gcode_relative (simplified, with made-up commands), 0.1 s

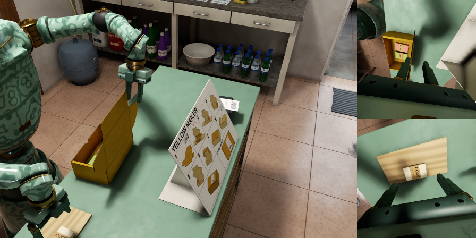R 571 -314 105, -1 0 -100, -2 100 0, 102. L 576 170 240, 1 -24 -97, 100 3 0, 33. Base. Camera 1102 -639 950, -30 70 -65, 92 40 1

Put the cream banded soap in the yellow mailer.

T1 G91 G1 X0.6 Y-1.1 Z-4.6 A0.0 B-0.3 C-0.3 S102.4
